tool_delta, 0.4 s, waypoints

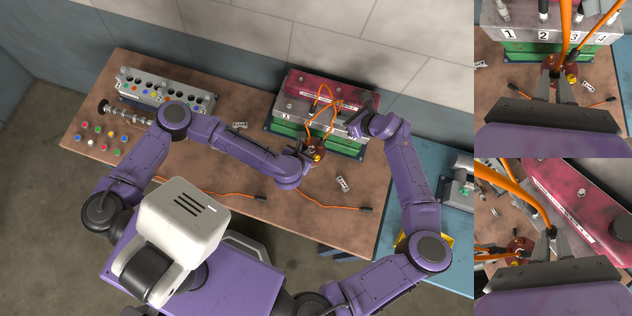R 287 970 479, -45 71 54, 77 1 63, 17. L 166 1005 376, 35 73 58, 85 0 -52, 17. Base. Camera 1206, -5 94 33, 100 5 0

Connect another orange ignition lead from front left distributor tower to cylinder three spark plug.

R495501504500498500483 L491498511500497500483 B500500500
